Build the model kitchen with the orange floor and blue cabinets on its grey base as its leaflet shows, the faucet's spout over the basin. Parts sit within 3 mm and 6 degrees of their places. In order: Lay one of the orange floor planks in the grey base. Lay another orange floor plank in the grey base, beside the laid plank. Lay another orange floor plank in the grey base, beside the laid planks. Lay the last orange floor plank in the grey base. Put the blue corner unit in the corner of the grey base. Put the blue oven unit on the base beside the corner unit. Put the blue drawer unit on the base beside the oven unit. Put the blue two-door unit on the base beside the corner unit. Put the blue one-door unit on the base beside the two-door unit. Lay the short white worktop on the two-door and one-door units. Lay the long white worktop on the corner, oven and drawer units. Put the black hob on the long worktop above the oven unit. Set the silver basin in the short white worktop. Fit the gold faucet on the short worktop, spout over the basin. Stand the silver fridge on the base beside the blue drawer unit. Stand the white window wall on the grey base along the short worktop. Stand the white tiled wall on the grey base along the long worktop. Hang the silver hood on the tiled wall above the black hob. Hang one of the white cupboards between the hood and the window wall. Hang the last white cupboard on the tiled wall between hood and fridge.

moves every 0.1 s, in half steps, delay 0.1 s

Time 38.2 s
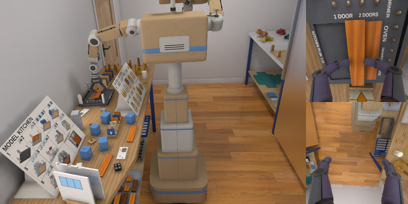C529 R564632769500600500400500506126t500426646i500574647e608555739 L369722716500600501400500508031t500523630i500476630e388601695

hold
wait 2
L501502496496498499500
L499506494492498501500
L501510496493498499500
L503510497
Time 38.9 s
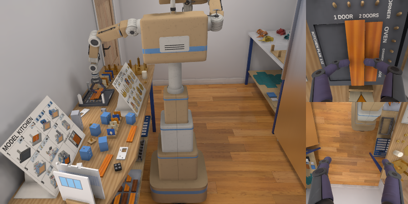C529 R564632769500600500400500506126t500426646i500574647e608555739 L369723716500600498400500508031t500523630i500476631e388603696

L501506498
L498500499t500492497i500513494
L500500497
L501502498
L503502500
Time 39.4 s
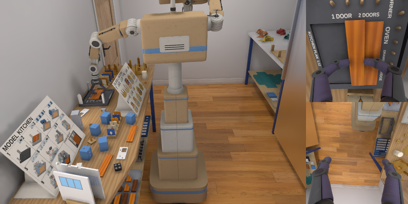C529 R564632769500600500400500506126t500426646i500574647e608555739 L369725716501600496400501507031t500523630i500476631e389606697

L503498503
L503498503503500500500
L503498500506500499500t500494498i500510496
Lt500498499i500504499
Lt500501500i500499500
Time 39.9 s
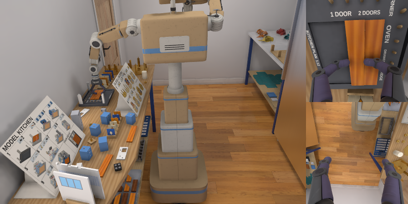C529 R564632769500600500400500506126t500426646i500574647e608555740 L369725716501600498400501507031t500523630i500476631e389606697

Lt500504500i500497500
Lt500505501i500495500
Li500496500
Lt500503501
hold
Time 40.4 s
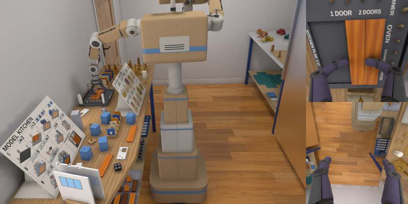C529 R564632769500600500400500506126t500426646i500574647e608555739 L369726716501600499400501507038t500526630i500472631e389606697

Lt500503501
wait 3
L501486496
L503474493t500507501i500495502
L511466473t500509509i500487515
L523466449t500516515i500486514
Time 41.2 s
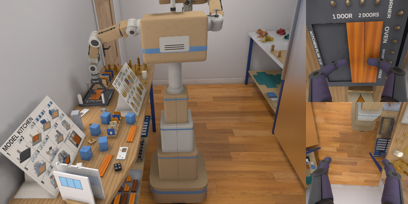C529 R564632769500600500400500506126t500426646i500574647e608555739 L369723716501600499400501507048t500533631i500469633e388604696

L535462418502494501500i500490510
L543460396502486501500i500493504
L546458385501478498500
L546460383501472498500
L544462381501470498500t500502499
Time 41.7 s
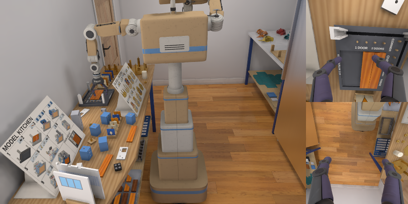C529 R564632769500600500400500506126t500426646i500574647e608555739 L379713692500600499400500496078t500547646i500452647e385588687

L544462381501468498500t500502500
L542464385503470500500
L537468391502474501500
L528476414500484500500
L519482441501490498500
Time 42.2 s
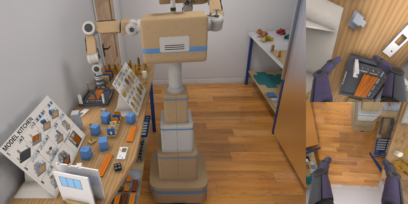C529 R564632769500600500400500506126t500426646i500574647e608555740 L389705664499600500404499471080t500549646i500452647e385582684

L510490472
L504496488
hold
hold
hold
B496499500
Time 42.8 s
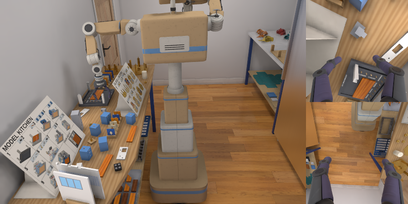C529 R564632769500600500400500506126t500426646i500574647e608555740 L390704659500600500405500468080t500549646i500452647e385584683

B488498499
B479497499
B471495499
B462493499
B455492499
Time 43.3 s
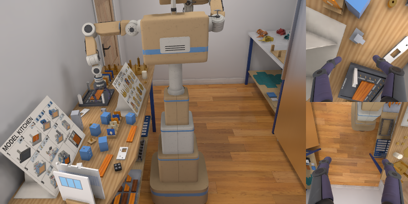C529 R565632761500600500400500507126t500426646i500574647e609555731 L391704651500600500405500469080t500549646i500452647e386585676

B448491499
B443490499
B438489499
B432488499
B428487498
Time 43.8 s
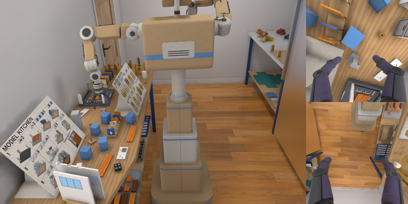C529 R568632736500600500400500507126t500426646i500574647e612555703 L393704627500600500405500469080t500549646i500452647e389585649

B428487498
B427487498
B427487499
B430488499
B431488498
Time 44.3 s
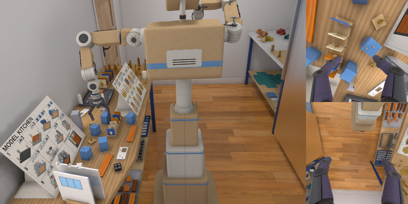C529 R573632695500600500400500508126t500426646i500574647e616555666 L398704587500600500405500470080t500549646i500452647e393584612

B436488498
B441489499
B448491499
B453492499
B462493499
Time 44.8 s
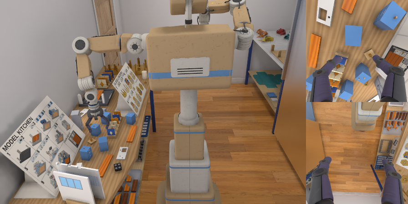C529 R577632662500600500400500508126t500426646i500574647e620555632 L401704555500600501405500470080t500549646i500452647e396584580

B470495499
B479496499
B487498500
hold
hold
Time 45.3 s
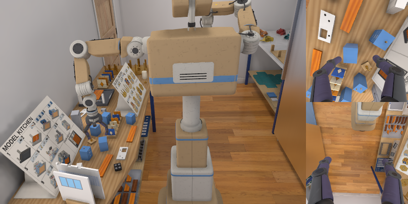C529 R578632647500600500400500508126t500426646i500574647e621555618 L402704541500600501405500470080t500549646i500452647e397584566

hold
hold
hold
hold
hold
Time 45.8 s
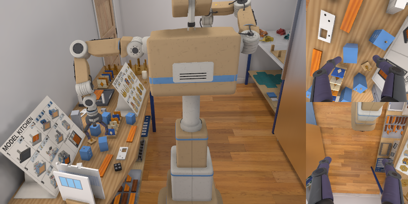C529 R578632648500600500400500508126t500426646i500574647e621555618 L402704541500600500405500470080t500549646i500452647e397584566

hold
hold
L514502473500508500500
L526508442500518500500
L531526410500536500500
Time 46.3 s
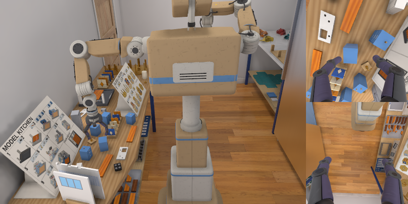C529 R578632648500600500400500508126t500426646i500574647e621555618 L403704540500600500404500472080t500549646i500452647e397586566

L530542393500548500500e516606461
L525558389500552500500
L517564396502550501500
L510556426502536501500e533570439
L506542451500520503500
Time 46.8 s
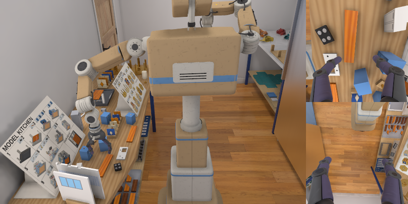C529 R578632648500600500400500508126t500426646i500574647e621555618 L409714517501600500400501507080t500549646i500452647e403611555

L500520477497508503500
L501506493
hold
hold
hold
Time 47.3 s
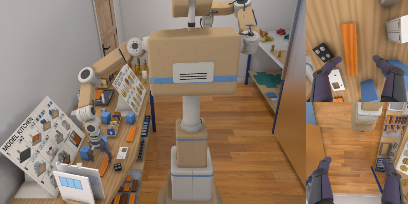C529 R578632648500600500400500508126t500426646i500574647e621555618 L410722508500600500402500520080t500549646i500452647e406617549

hold
hold
hold
L501514498502500501500
L503528497
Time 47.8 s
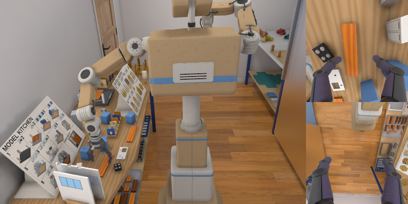C529 R578632648500600500400500508126t500426646i500574647e621555618 L410722508500600500402500520080t500549646i500452647e406617549

L504530495
L500520497
L490510500
L478502505
L469500506
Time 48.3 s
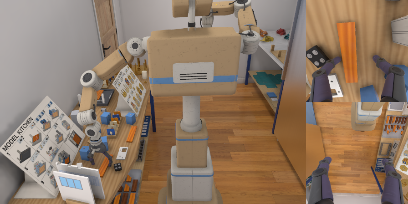C529 R578632648500600500400500508126t500426646i500574647e621555618 L409728508500600500402500520083t500549646i500449646e409621547

L471498505
L483486502i500504500
L497472500i500505500
L507468498i500502500
L507472498
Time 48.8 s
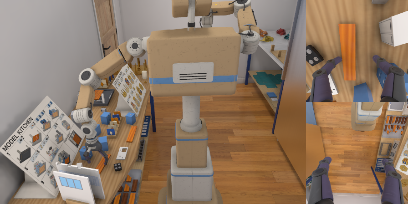C529 R578632648500600500400500508126t500426646i500574647e621555618 L404725509500600500402500520079t500549646i500453646e407618548

L504482498i500499500
hold
hold
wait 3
L504498498
L505498497
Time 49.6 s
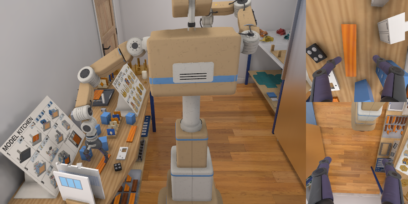C529 R578632648500600500400500508126t500426646i500574647e621555618 L404722509500600500402500520080t500549646i500452647e406616549

hold
hold
hold
L512492494t500492495i500512489
L523490493t500488490
L523500493t500489489i500514486
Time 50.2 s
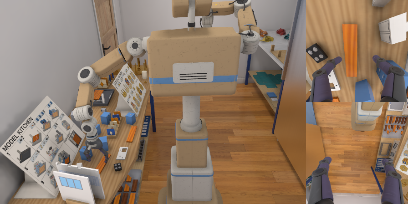C529 R578632648500600500400500508126t500426646i500574647e621555618 L405722509500600500402500520074t500547645i500456645e406616549

L517510495t500490488i500504493
L508510496t500497496i500504495
Lt500501500
Lt500502501
Lt500499498
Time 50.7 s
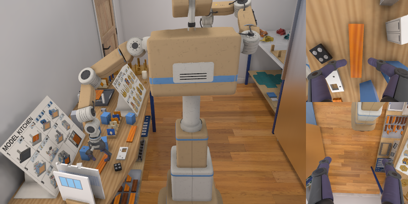C529 R578632648500600500400500508126t500426646i500574647e621555618 L409723508500600500402500520049t500534633i500469631e407617548

Lt500496498i500501500
Lt500497500i500505499
Lt500498499i500501500
Li500503499
Lt500499498i500498500
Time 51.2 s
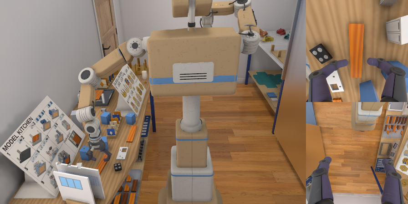C529 R578632648500600500400500508126t500426646i500574647e621555618 L409723508500600500402500520043t500531630i500471630e407617548

hold
Li500498501
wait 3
L506516499500506500500
L507534501500510500500
L506536499500508500500
L503524497
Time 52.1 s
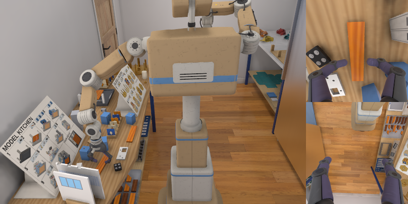C529 R578632648500600500400500508126t500426646i500574647e621555618 L409728509500600500403500525044t500531630i500470631e408620547

L501512498
hold
hold
L501498498t500493500i500506500
Lt500497500i500502500
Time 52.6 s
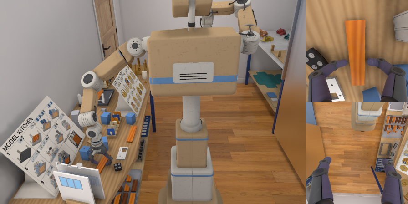C529 R578632648500600500400500508126t500426646i500574647e621555618 L409731509500600500403500525044t500530630i500470631e410622547

L503498497t500496499i500505498
Lt500497500i500505500
hold
Lt500497501i500504501
Lt500501500i500502500
Lt500498498i500506497
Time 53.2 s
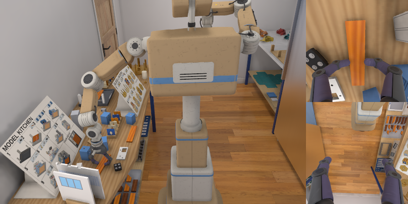C529 R578632648500600500400500508126t500426646i500574647e621555618 L410731508500600500403500525031t500524630i500477631e410622546

Lt500495497i500511495
Lt500493496i500512494
Lt500491496i500513494
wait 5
L501486498
L501472498500502500500
L500450503500510500500
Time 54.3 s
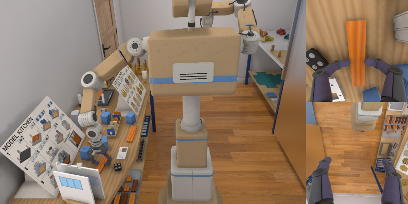C529 R578632648500600500400500508126t500426646i500574647e621555618 L410730508500600500403500525031t500525630i500477630e409622547

L497432510500524500500
L491414534500542500500
L486406558501560498500
L484418587501572498500
L483438604500576497500
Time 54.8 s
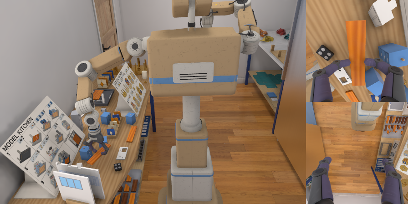C529 R578632648500600500400500508126t500426646i500574647e621555618 L407712515499600499414500551031t500525630i500477630e401607556

L484460613500570497500
L486474610501560498500
L491486588501544498500
L494492559501526498500
L497496529
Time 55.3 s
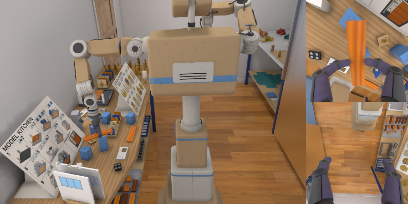C529 R578632648500600500400500508126t500426646i500574647e621555618 L403703542500600500455500589031t500525630i500477630e397583567

L501498508501502498500
hold
L503496497500500500500
L503496497
hold
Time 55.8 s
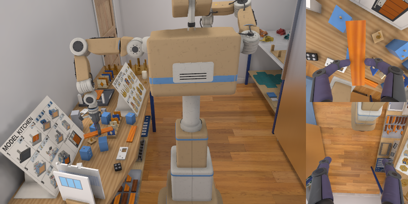C529 R578632648500600500400500508126t500426646i500574647e621555618 L403703546501600500459500591031t500525630i500477630e398581568

B503501500
B507502500
B513503500
B518505500
B523507500
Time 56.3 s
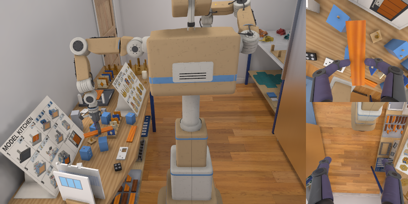C529 R577632650500600500400500508126t500426646i500574647e620555621 L402703549501600500459500591031t500525630i500477630e397581571

B528508500
B533509500
B538510500
B542511500
B544512500
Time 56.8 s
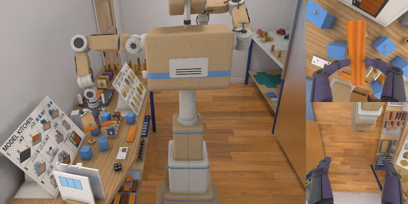C529 R575632664500600500400500508126t500426646i500574647e617555636 L400703562501600500459500591031t500525630i500477630e394581586

B546513500
B547513500
B550513499
B551514499
B551514500
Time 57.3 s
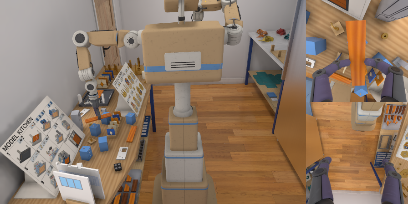C529 R570632690500600500400500508126t500426646i500574647e613555660 L395703589501600500459500591031t500525630i500477630e390581611

B549513500
B549513500
B545513500
B543512500
B541511500
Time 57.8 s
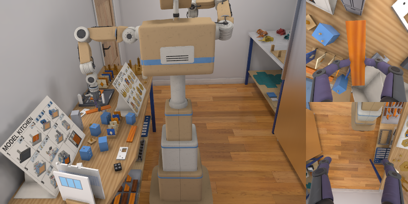C529 R565632717500600500400500508126t500426646i500574647e609555686 L390703615500600500459501591031t500525630i500477630e385581637

B537510500
B532509500
B528507500
B524506500
B518505500
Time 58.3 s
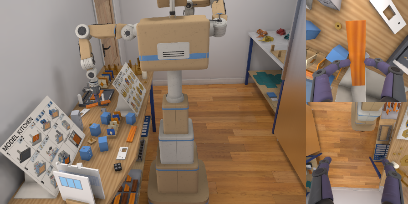C529 R562632735500600500400500509126t500426646i500574647e605555705 L387703634501600500459501591031t500525630i500477630e381581655

B512503500
B506502500
hold
hold
hold
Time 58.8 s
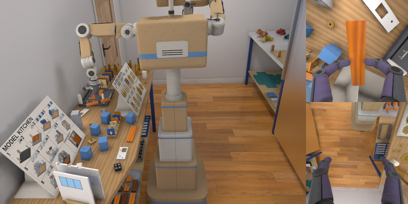C529 R561632741500600500400500509126t500426646i500574647e604555711 L386703640500600500459500591031t500525630i500477630e380581661

hold
hold
L494490521500494500500
L485482544500488500500
L477478574500478500500
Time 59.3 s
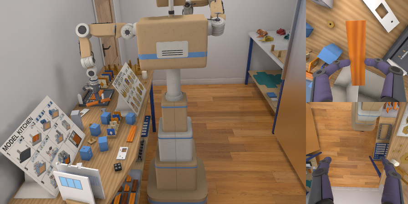C529 R561632741500600500400500509126t500426646i500574647e604555711 L386703640501600500459501591031t500525630i500477630e380580661

L474480597500468500500
L475486611500458500500
L477494615500452500500
L481504616500448500500
L487516615500446500500
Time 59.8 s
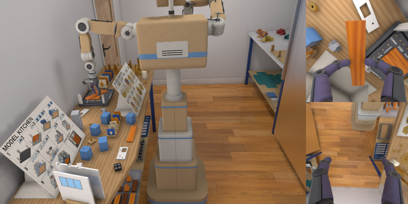C529 R561632741500600500400500509126t500426646i500574647e604555711 L378699666501600500433500574031t500525630i500477630e382572663

L495526611499448502500
L499534612499448502500
L504544606499450502500
L508552602500450503500
L512558594500458503500
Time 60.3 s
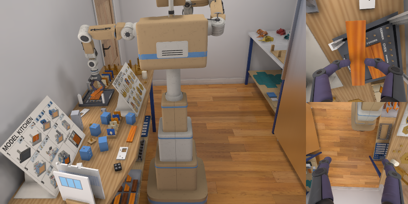C529 R561632741500600500400500509126t500426646i500574647e604555711 L376707696501600500406501535031t500525630i500478630e381589667

L515560584500466503500
L516550557499478502500
L514534534500486503500
L507518513
L503504503
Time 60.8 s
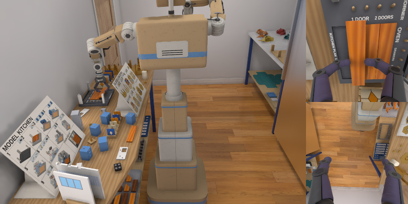C529 R561632741500600500400500509126t500426646i500574647e604555711 L379721715501600499400501508031t500525630i500478630e388611677

hold
hold
hold
hold
hold
hold
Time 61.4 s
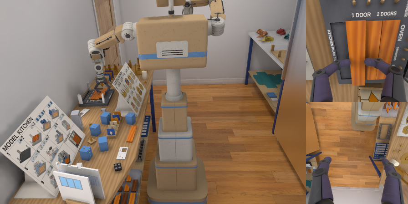C529 R561632741500600500400500509126t500426646i500574647e604555711 L379722716500600500400500508031t500525630i500477630e389612677

hold
L500496497
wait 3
L503494497
hold
hold
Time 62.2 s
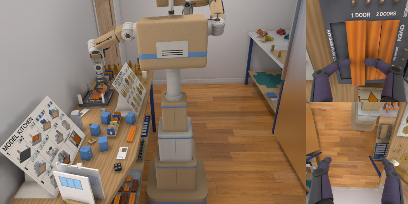C529 R561632741500600500400500509126t500426646i500574647e604555711 L379722716500600500400500508031t500525630i500477630e389612677

hold
L505500494497500500500
L508504493496500499500
L507508495497500500500
L504508495
L501506496
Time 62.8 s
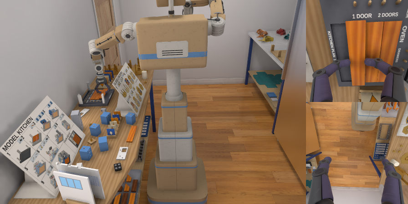C529 R561632741500600500400500509126t500426646i500574647e604555711 L379723715500600498400500508031t500525630i500477630e389614678

L498500496
L498500499
L501502498
L504502501
L503498503
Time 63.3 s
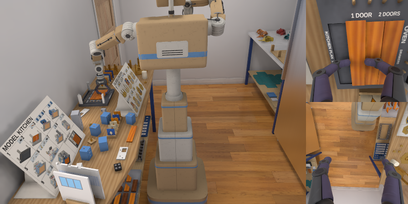C529 R561632741500600500400500509126t500426646i500574647e604555711 L379725715500600498400500508031t500525630i500477630e390615679

L502496501503500500500
L501496498506500499500t500493497i500510497
Lt500498499i500503499
Lt500501500i500499500
Lt500504500i500497500
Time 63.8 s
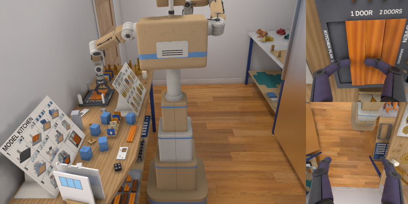C529 R561632741500600500400500509126t500426646i500574647e604555711 L379725715500600500400500508031t500525630i500477631e390615678

Lt500506501i500495500
Lt500504500i500495500
Lt500501500
hold
hold
hold
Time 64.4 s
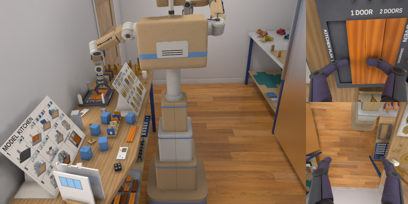C529 R561632741500600500400500509126t500426646i500574647e604555711 L379725716500600500400500508041t500530630i500472631e390615678

L503484497
L503472493t500501500i500498500
L507458472
L513452449
L518442420500504500500
L523438395500508500500
